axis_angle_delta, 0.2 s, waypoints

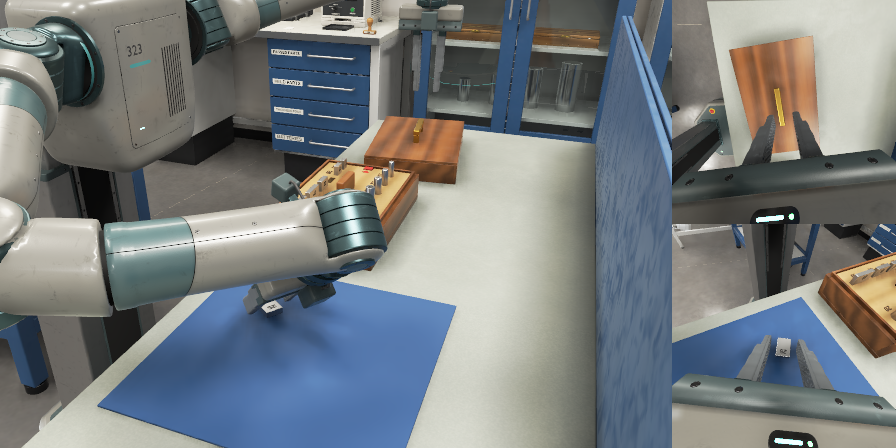R 469 -277 23, -57 42 -71, 59 81 0, 45. L 531 402 164, 0 0 -100, 99 11 0, 32. Base. Camera 788 -891 484, -30 84 -45, 94 34 0

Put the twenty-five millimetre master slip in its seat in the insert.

right position: 0.0 0.0 -0.6; rotation: 0.31 -0.91 -0.28 0.1
left position: 0.0 0.0 0.0
base: 0.0 0.0 0.0
